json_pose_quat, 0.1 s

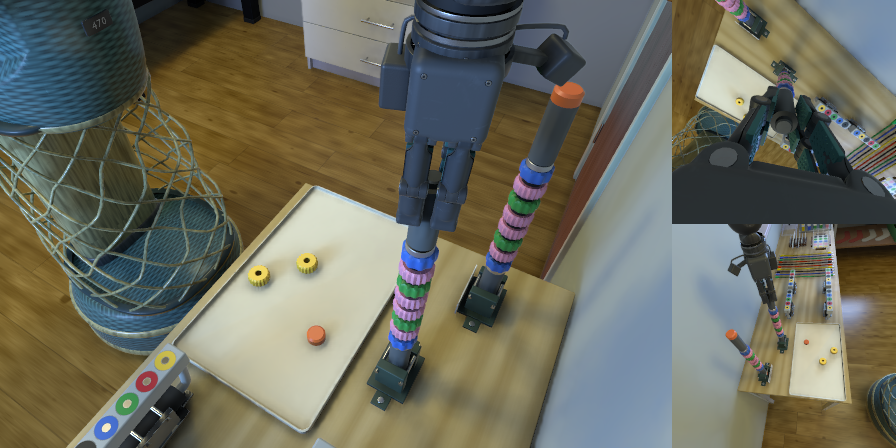R 923 -225 373, 0 0 -100, 28 -96 -1, 25. Camera 995 -513 663, -33 57 -75, 87 49 -2
{"arm": {"position": [0.923, -0.225, 0.373], "rotation": [0.002, -0.990, -0.143, 0.001], "gripper": 0.025}}

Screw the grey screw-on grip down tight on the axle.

{"arm": {"position": [0.924, -0.225, 0.373], "rotation": [-0.001, -0.997, 0.083, -0.004], "gripper": 0.016}}
